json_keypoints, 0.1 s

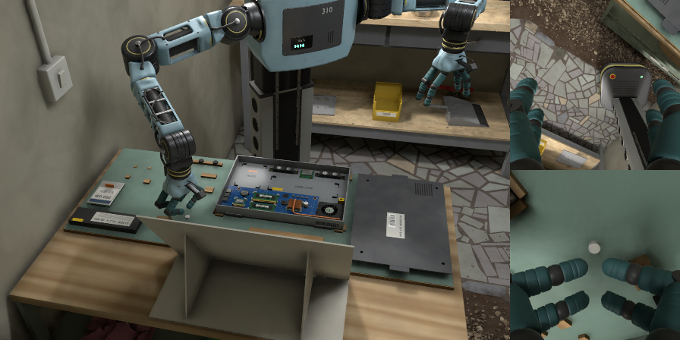R 381 -505 31, -13 -6 -99, 43 -90 0, 11, tips 19 -13 109, 19 14 109, -19 14 109, -19 -13 109. L 415 268 219, 0 0 -100, 0 -100 0, 112, tips 19 66 131, 19 -66 131, -19 -66 131, -19 66 131. Base. Camera 1407 -665 925, -75 27 -60, 36 93 -3
{"right": {"points": [396.5, -498.1, 150.2, 374.5, -490.8, 31.4, 388.0, -518.8, 31.2], "thumb": [18.6, -13.5, 108.8], "index": [18.6, 13.8, 109.2], "middle": [-18.6, 13.6, 108.8], "ring": [-18.6, -13.5, 109.3]}, "left": {"points": [414.6, 267.9, 338.6, 414.6, 202.5, 218.4, 414.6, 334.2, 218.8], "thumb": [18.6, 66.1, 131.0], "index": [18.6, -66.1, 131.1], "middle": [-18.6, -66.1, 131.1], "ring": [-18.6, 66.1, 131.0]}, "base": [0.0, 0.0, 0.000]}

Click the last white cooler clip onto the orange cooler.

{"right": {"points": [397.1, -495.4, 139.5, 375.3, -489.2, 20.6, 388.8, -517.4, 20.8], "index": [18.6, 13.8, 109.1], "middle": [-18.6, 13.9, 109.0], "ring": [-18.6, -13.7, 109.4]}, "left": {"points": [414.3, 268.0, 338.6, 414.5, 202.5, 218.5, 414.5, 334.2, 218.8]}}
